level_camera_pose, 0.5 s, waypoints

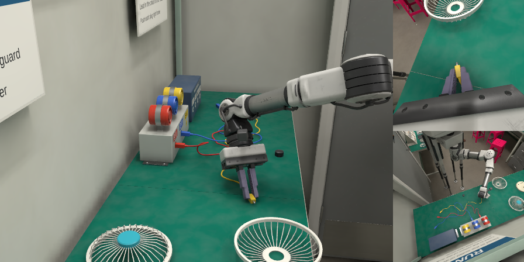R 134 550 900, 16 76 -63, -97 0 -24, 12. Base. Camera 1365, 0 39 92, 100 0 0
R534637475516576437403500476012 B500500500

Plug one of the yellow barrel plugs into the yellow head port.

R532626486509576436401501487000
